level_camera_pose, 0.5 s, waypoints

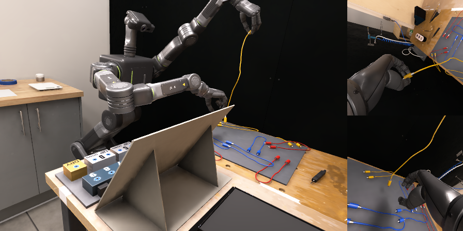R 237 273 972, 39 91 17, 82 -42 38, 34, tips 15 22 124, 23 71 125, 6 71 125, -10 40 67, -21 39 60. L 369 -104 1095, 41 85 34, -63 0 77, 9, tips 15 -34 124, 24 -57 126, 6 -58 125, -10 -42 56, -22 -42 51. Base. Camera 1292, 3 32 95, 100 -8 0
R559568493539591517582458538034t500500500i500500500m500500500r500500500l500500500 L592474524541585534437500577009t500500500i500500500m500500500r500500500l500500500 B500500500

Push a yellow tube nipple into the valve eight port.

L592474524541585534437500577000t500486495i498507497m500506498r500500501l501501501
